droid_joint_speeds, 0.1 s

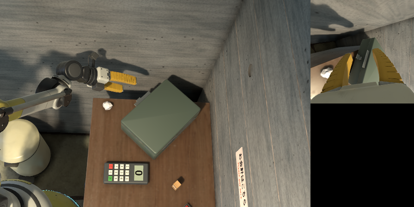R joints 28 31 142 -46 62 -19, 507 -439 117, 12 -78 -61, 0 -62 79, 67. Torso joints 82. Camera -125 -438 1361, 41 -8 -91, -2 -100 8

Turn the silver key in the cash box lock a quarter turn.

done
